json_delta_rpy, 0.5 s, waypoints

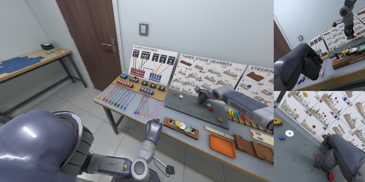R 707 -200 36, 3 0 -100, 100 7 3, 12, tips 17 28 106, 17 66 108, 6 43 74, -10 40 66, -22 39 60. L 373 18 70, 76 -7 -65, -65 -9 -75, 0, tips 21 -44 80, 18 -48 125, 6 -43 74, -10 -40 66, -22 -38 60. Base. Camera 107 34 573, 64 31 -70, 43 -90 0

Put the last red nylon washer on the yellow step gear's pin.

{"right": {"position": {"x": -0.9, "y": -0.1, "z": -23.6}, "rotation": {"roll": 0.6, "pitch": 0.0, "yaw": 0.3}, "grip": 0.13, "thumb": {"thumb_x": 0.0, "thumb_y": -0.7, "thumb_z": 0.0}, "index": {"index_x": 0.0, "index_y": -0.3, "index_z": 0.0}, "middle": {"middle_x": -0.3, "middle_y": 0.2, "middle_z": -0.6}, "ring": {"ring_x": -0.1, "ring_y": 0.4, "ring_z": -0.5}, "little": {"little_x": 0.0, "little_y": 0.1, "little_z": -0.6}}, "left": {"position": {"x": 0.1, "y": 0.2, "z": -0.1}, "thumb": {"thumb_x": 0.6, "thumb_y": -0.5, "thumb_z": 0.7}, "index": {"index_x": -0.7, "index_y": -1.0, "index_z": 0.5}, "middle": {"middle_x": -0.2, "middle_y": 0.2, "middle_z": 0.6}, "ring": {"ring_x": -0.1, "ring_y": -0.2, "ring_z": -0.2}, "little": {"little_x": -0.1, "little_y": -0.3, "little_z": 0.5}}, "base": {"forward": 0.1, "left": -0.1, "turn_left": 0.0}}
